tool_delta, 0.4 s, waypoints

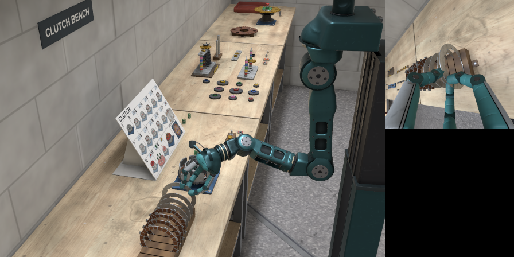R -32 920 1291, -64 73 -24, 67 69 29, 13, tips 0 -21 153, 2 1 143, -18 10 153. Base. Camera 1905, -1 47 88, 100 2 0

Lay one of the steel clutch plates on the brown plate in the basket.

R513491469490512478503t500502499i488493490m501499499
